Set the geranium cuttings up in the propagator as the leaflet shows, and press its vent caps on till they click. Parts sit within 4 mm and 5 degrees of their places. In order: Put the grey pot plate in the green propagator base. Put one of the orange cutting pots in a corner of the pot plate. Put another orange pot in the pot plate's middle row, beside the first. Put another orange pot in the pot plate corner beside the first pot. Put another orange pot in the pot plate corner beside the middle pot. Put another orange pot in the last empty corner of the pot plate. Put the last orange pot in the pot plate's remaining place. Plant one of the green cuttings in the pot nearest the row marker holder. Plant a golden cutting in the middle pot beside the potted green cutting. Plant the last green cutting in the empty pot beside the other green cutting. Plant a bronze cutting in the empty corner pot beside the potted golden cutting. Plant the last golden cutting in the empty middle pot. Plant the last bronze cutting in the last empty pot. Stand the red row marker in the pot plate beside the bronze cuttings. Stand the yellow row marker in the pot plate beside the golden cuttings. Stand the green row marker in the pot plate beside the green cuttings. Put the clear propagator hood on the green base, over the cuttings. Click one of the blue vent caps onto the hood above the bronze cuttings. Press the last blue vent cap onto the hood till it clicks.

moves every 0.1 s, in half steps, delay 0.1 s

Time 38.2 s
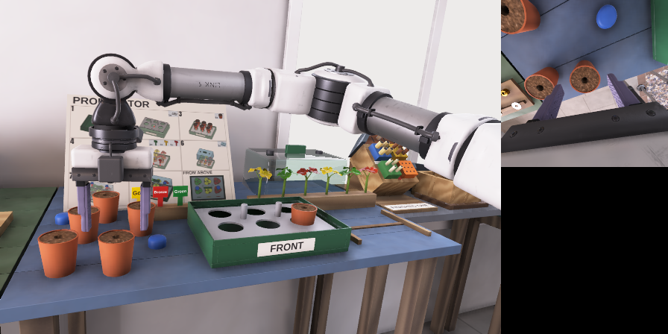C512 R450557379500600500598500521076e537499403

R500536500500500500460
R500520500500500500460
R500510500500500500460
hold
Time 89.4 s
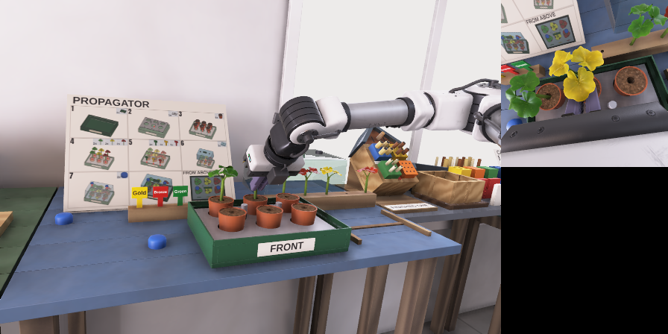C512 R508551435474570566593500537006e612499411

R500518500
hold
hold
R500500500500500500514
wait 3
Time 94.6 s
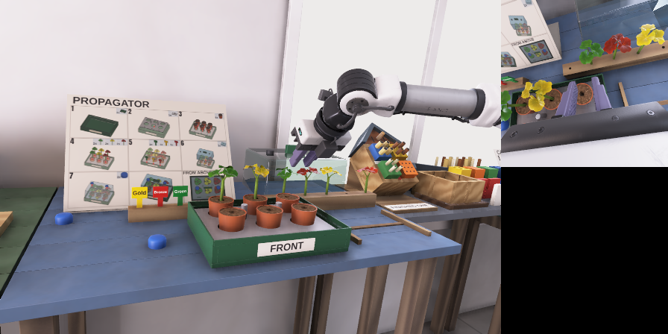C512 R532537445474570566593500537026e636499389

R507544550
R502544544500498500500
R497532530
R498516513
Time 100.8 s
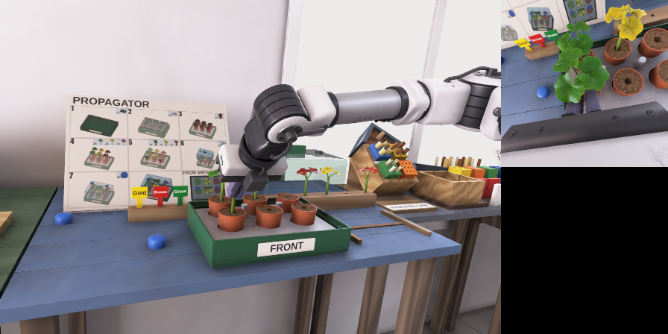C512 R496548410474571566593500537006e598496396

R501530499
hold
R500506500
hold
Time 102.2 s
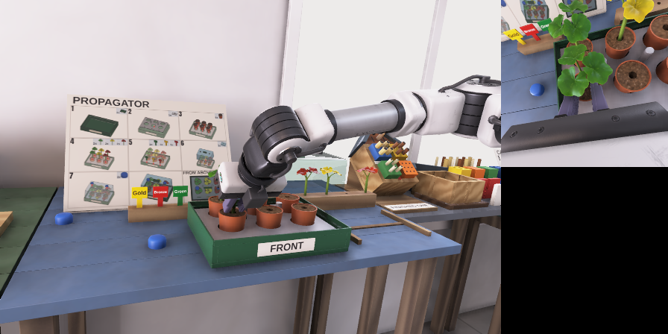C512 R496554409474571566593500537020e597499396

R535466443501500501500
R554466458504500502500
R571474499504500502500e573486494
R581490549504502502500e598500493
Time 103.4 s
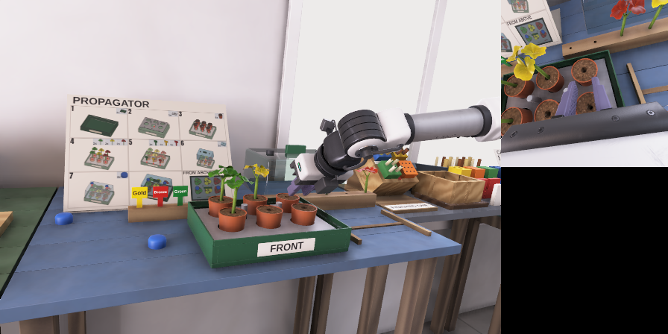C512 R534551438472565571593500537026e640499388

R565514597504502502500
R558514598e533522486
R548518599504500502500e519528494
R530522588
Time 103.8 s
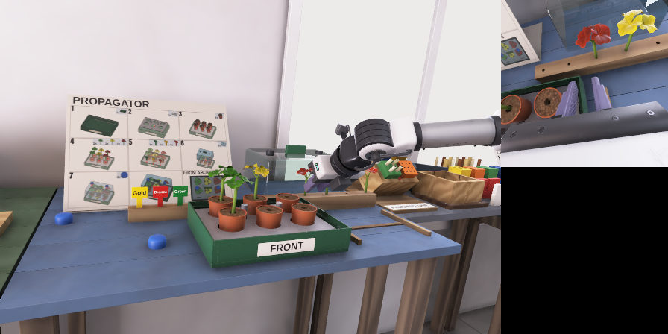C512 R545553455472563572593500537026e646501385

R509520564
R494512535503500500500
R494506514
hold
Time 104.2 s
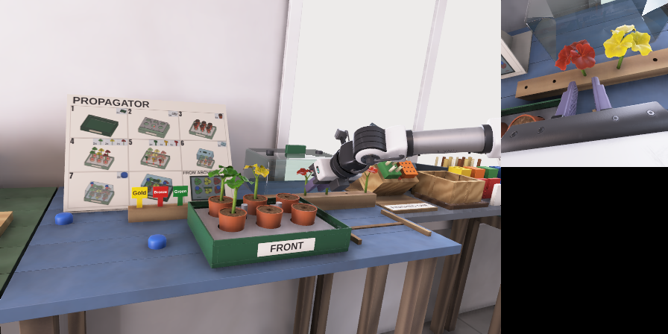C512 R547557467471562573593500537026e645506386

hold
hold
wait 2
R497504508
R492510518
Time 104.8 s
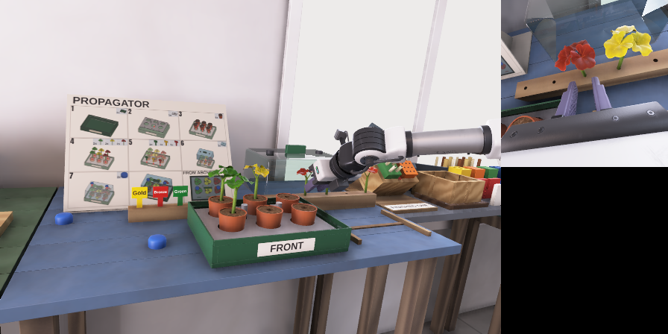C512 R547557467471561573593500537026e645506386

R487516528
R487516530
R488514529
R490512522500500500481
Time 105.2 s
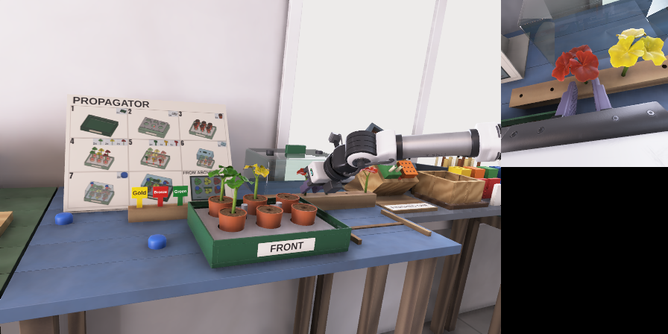C512 R545559472471562573593500537026e641508388

R495508512
R497502505
hold
hold
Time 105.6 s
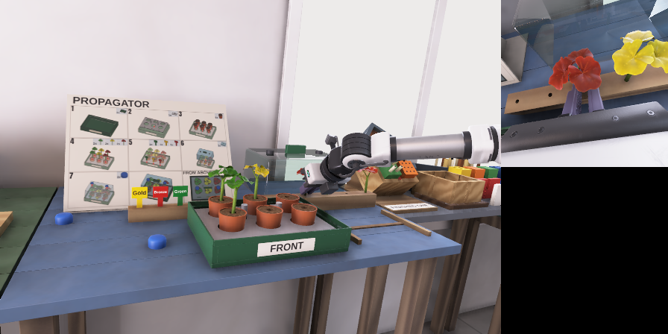C512 R544561475471562573593500537007e639509390

hold
R500500500
R500500500500498500497
hold
hold
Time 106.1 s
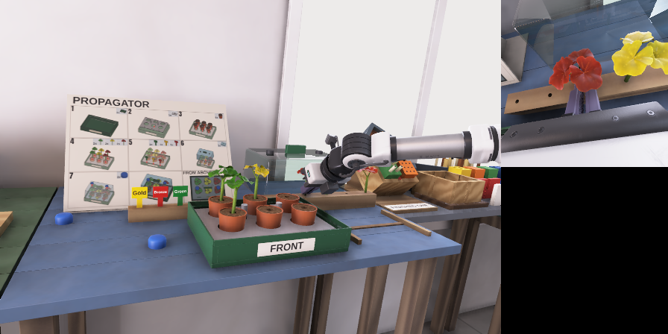C512 R544561475471562573593500537006e639509390

R500486500500500500507
R500470500
R500450500
R499440499
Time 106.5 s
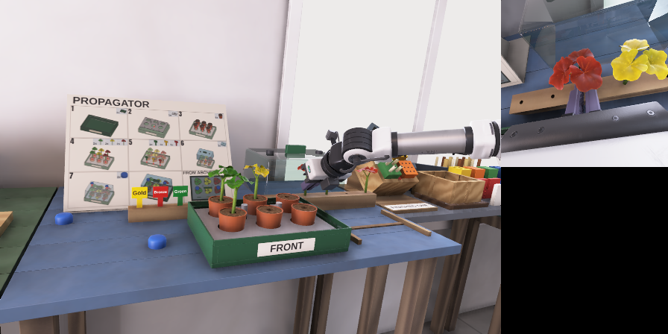C512 R544557475471562573593500537006e639507389

R494428487
R483420469
R471436443
R458458422
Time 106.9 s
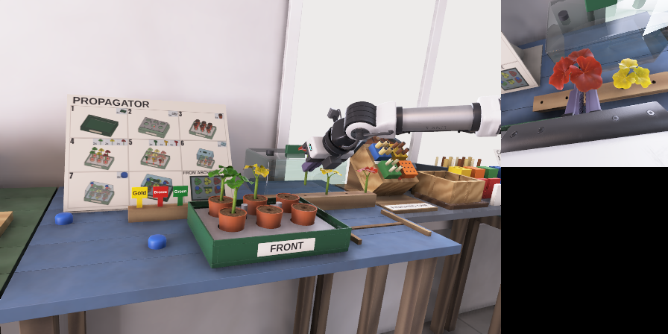C512 R542542471470561573593500538006e639499388

R450478408
R448486405e480484504
R450494408
R457502418
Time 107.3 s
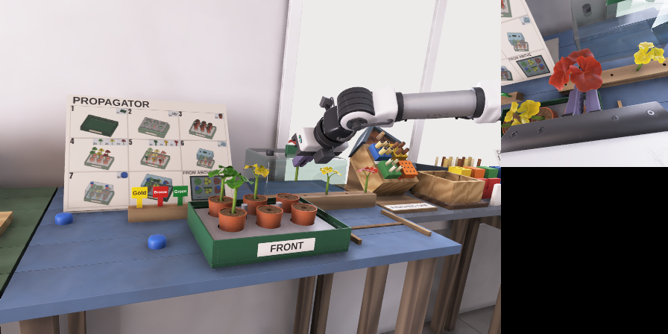C512 R532538452470561573593500537006e637493387

R471514446
R485524474
R498522494
hold
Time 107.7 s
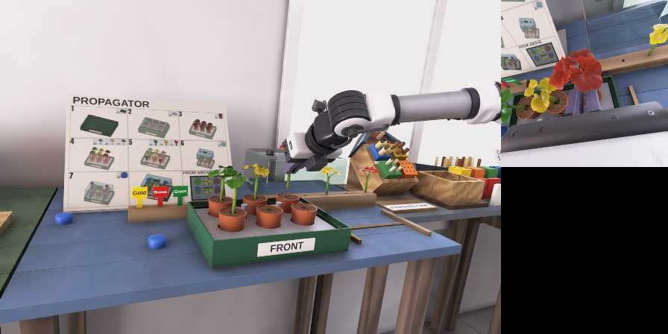C512 R527541443471561573593500537006e633492389

hold
hold
R500506500
R503514500
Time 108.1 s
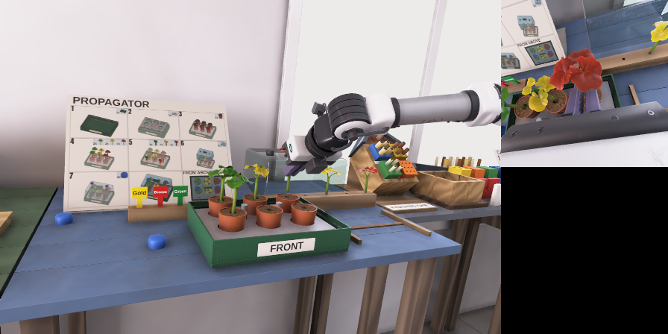C512 R527542443471562573593500537006e633493389

R501522499
R501528499
R500536500
R500542500
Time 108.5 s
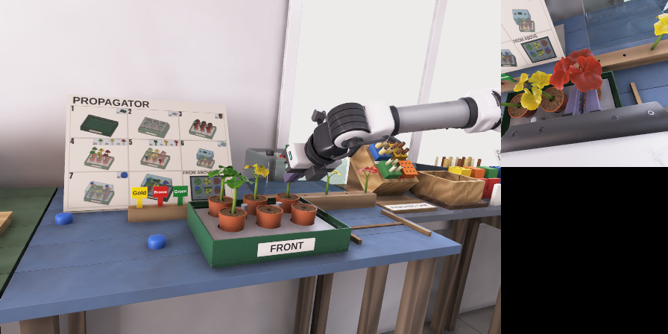C512 R527546443471562573593500537006e633495390

R500540500
R501532499
R500516500
hold
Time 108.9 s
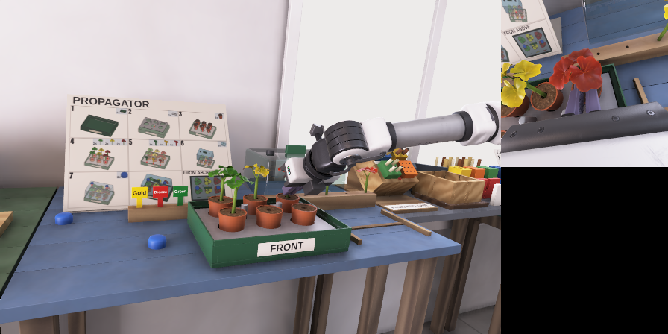C512 R527553443471561573593500537006e632499391

hold
hold
R501500501500500500514
hold
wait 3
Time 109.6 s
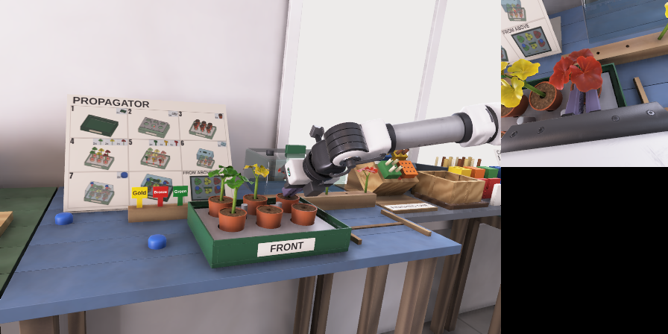C512 R527554443471562573593500537012e632500391

hold
R502496493
R507490481
R520486474500500500506
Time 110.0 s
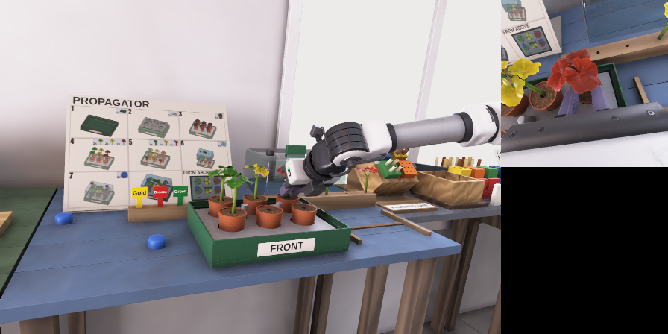C512 R527553442471562573593500537020e633500391

R537490475
R554496500
R567504539
R574510571
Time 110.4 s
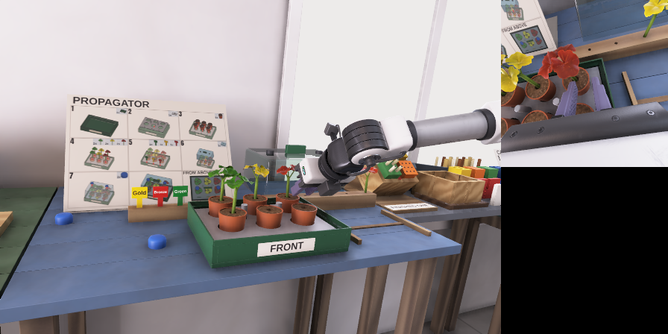C512 R535552440471561573593500538026e639497387

R576514580
R576514580
R576512580
R575510581
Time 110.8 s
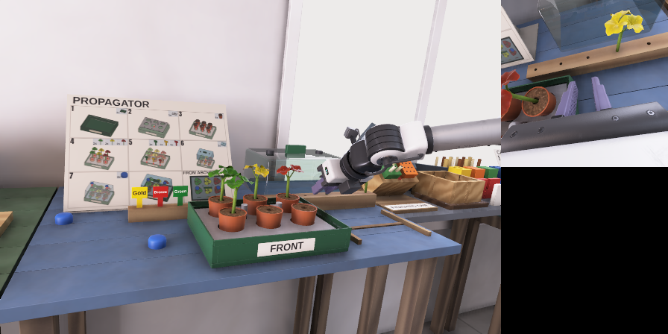C512 R551554456471562573593500537026e650499382

R572512578
R554510567e513512494
R527506551
R505504533
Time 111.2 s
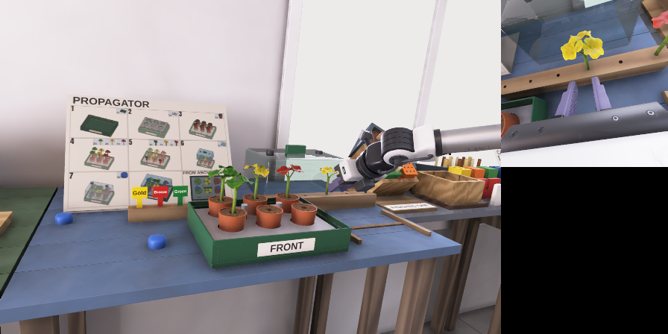C512 R564556470471562573593500538026e654500379

hold
hold
hold
R500500500
hold
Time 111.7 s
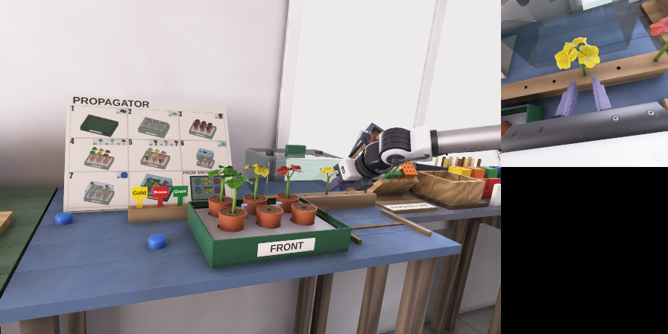C512 R564557473471562573593500537026e653501380

R497504508
R492510518
R487516528
R487518533
R488514529
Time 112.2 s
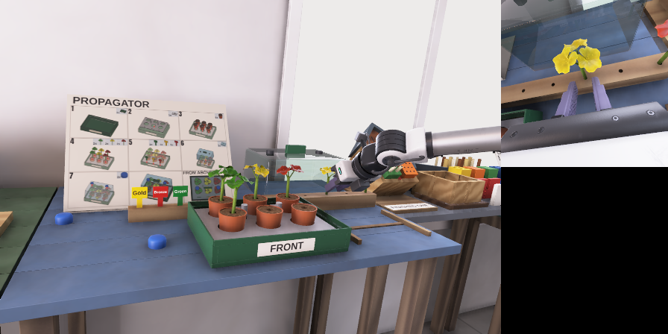C512 R562558476471562573593500537026e651502382

R492512524499502501481
R494506514
R498504507
hold
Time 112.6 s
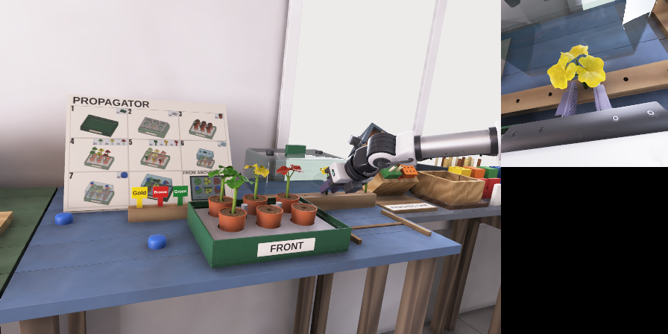C512 R560561481471562573593500537026e647504385

hold
hold
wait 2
R500498500500500500497
hold
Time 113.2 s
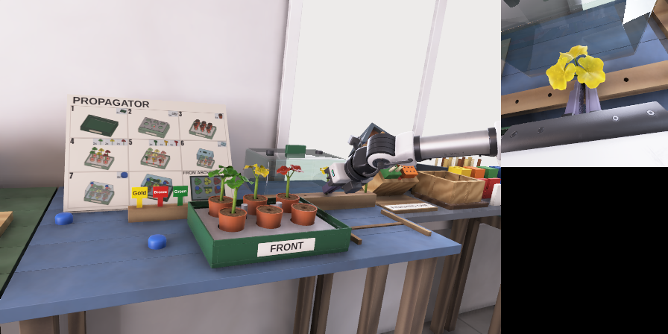C512 R560561481471562573593500537006e647505385

hold
hold
R500486500500500500507
R500468500
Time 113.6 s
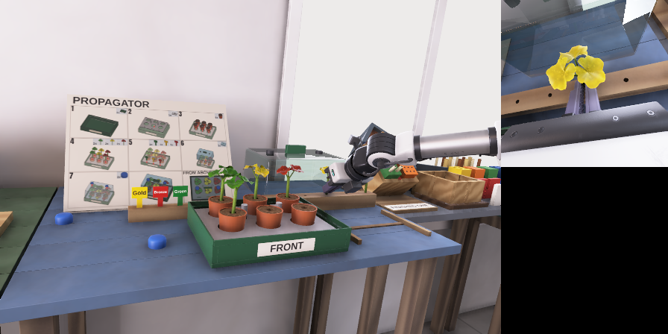C512 R560560481471562573593500537005e647504385

R500448500
R500436500
R496418496
R491404487
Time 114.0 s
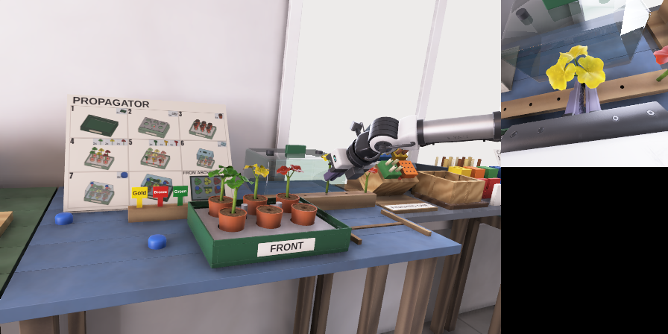C512 R560547481471562573593501537006e647496383

R479400470e501458486
R469404456e502476490
R457424439e502494496
R446442425e496496501
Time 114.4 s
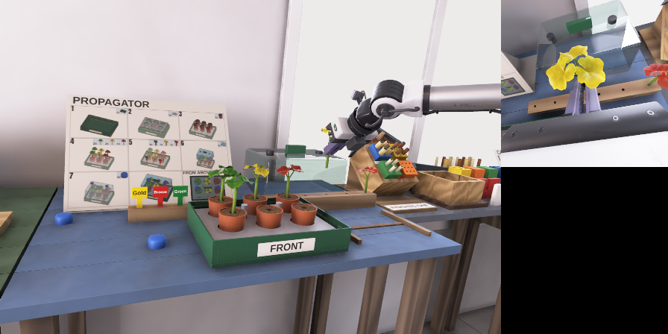C512 R555530474471562573593501537006e647490381

R440462414e489488502
R435476408e482498510
R435488408e473510518
R433492407e469504519
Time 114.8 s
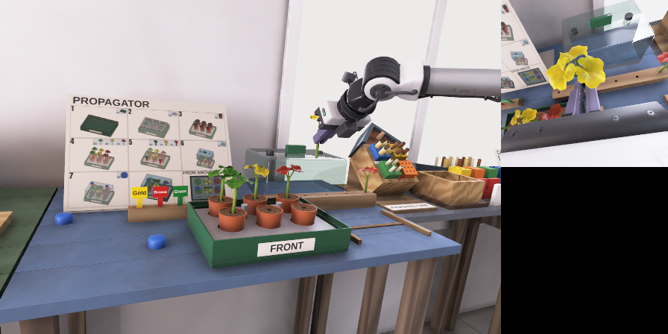C512 R543523457471562573593501537006e645488381

R435494408
R435494405e453494520
R435496405e449510527
R435502408e439508528
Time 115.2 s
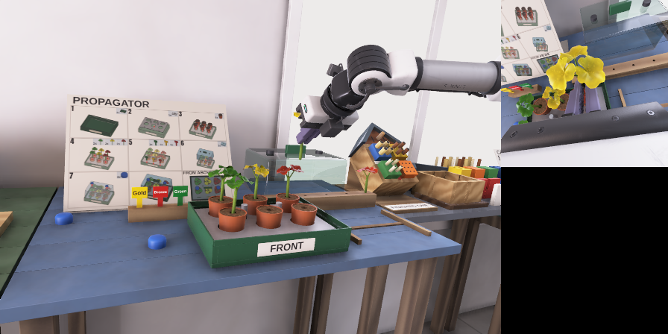C512 R530522438471562573593501537006e638488385

R439520413
R442544420
R457572439
R473586460
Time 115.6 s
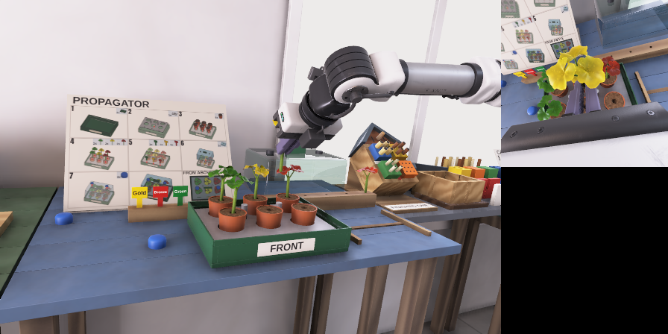C512 R518528421471562573593501537006e626489390

R488576481
R495552491
R499526499
hold
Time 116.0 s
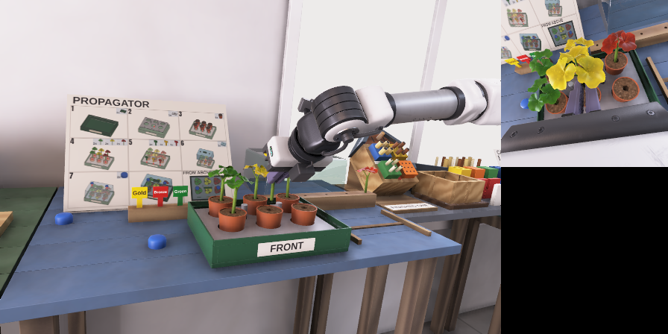C512 R515541418471562573593501537006e620494393

hold
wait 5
R499504501
R497510500
R497516500
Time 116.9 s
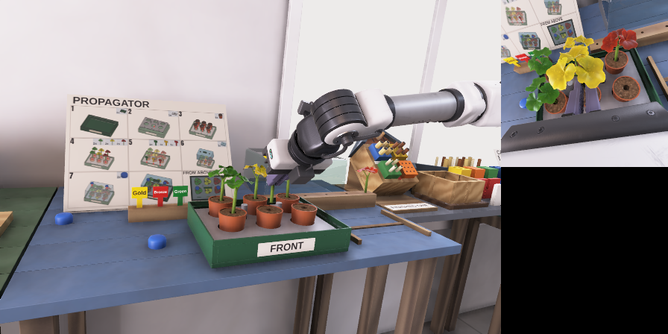C512 R515542418471562573593501537006e620494393

R499520499
R500524500e497520505
R500530500
R500536500
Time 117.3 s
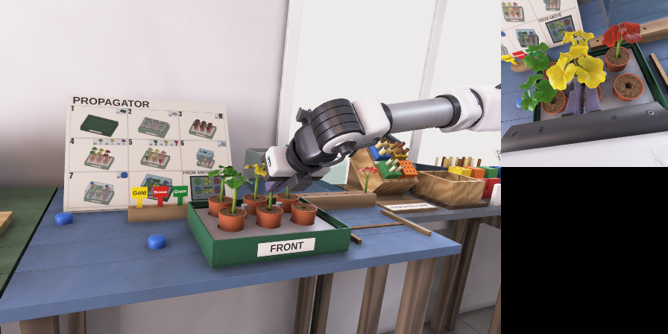C512 R515545418471562573593501537006e620497394

R500538500
R499532499
R500524500
R500512500
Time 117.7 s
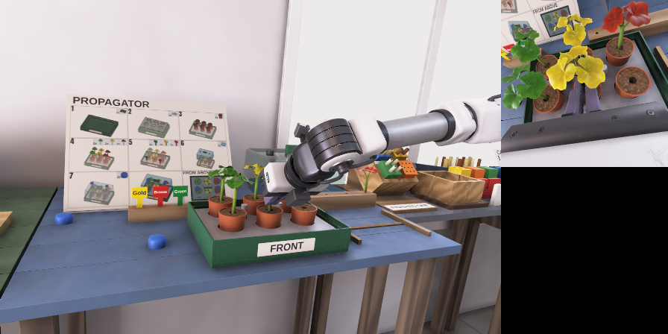C512 R515552418471562573593501537006e619501395

hold
hold
hold
R500500500500500500514
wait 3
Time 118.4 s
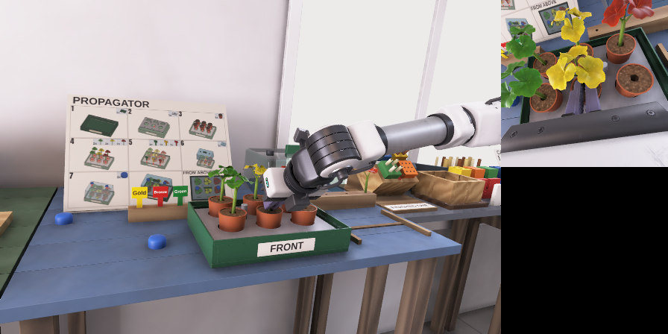C512 R515554418471562573593501537006e619501395

hold
hold
R503496492
R508488479
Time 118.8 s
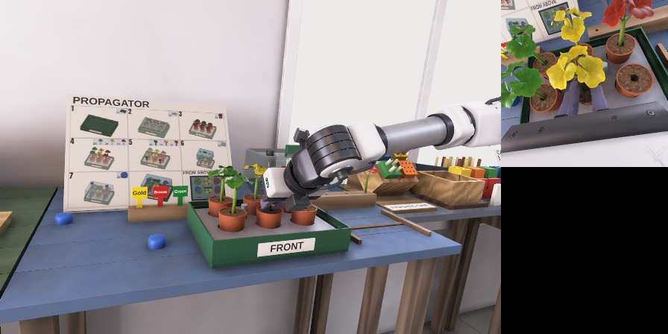C512 R515554417471562573593501537020e619501395

R519476461500500500506
R535466443
R555466454
R578476492e587486471
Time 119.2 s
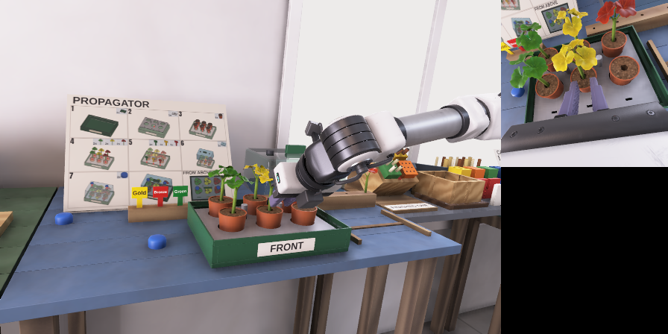C512 R520549409470562573593501537024e621498394

R591490539e613502461
R586502570e613512456
R579508585e599518455
R577512592e589516453
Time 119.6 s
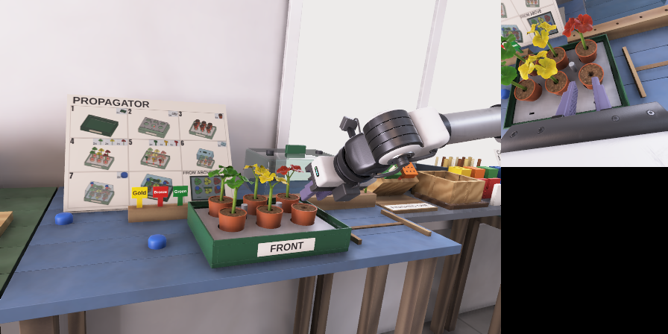C512 R537547417471562573593501537026e640497387

R578512591
R578512591
R577512590501500501500
R577512592
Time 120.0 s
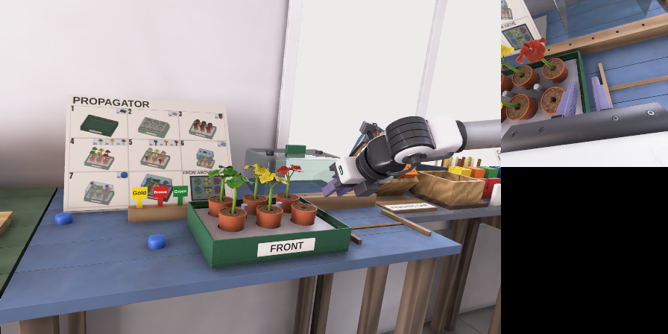C512 R552550435471562573593500537026e656500378

R578512591
R578512591
R577514590
R575514591
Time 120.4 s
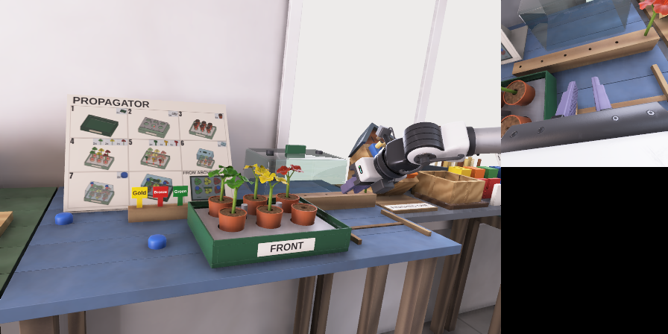C512 R568552454471562573593501537026e664502371

R577514590
R577512590
R577512590
R574512587
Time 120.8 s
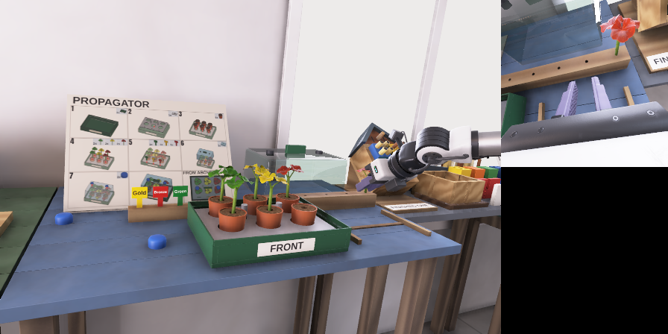C512 R584555472471562573593501537026e666502369

R564512575501500499500
R548508554
R528504531
R512502513
